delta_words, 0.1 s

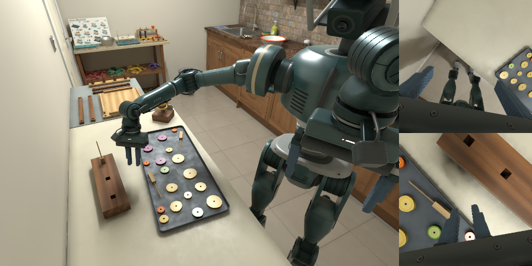R -255 599 657, -4 97 -25, -99 0 14, 23. L 211 286 257, 0 100 0, -80 0 60, 110. Base. Camera 690, 0 57 82, 100 0 0

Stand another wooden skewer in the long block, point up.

R right 17 down 2 near 7 tipaway 5 ccw 8 L right 0
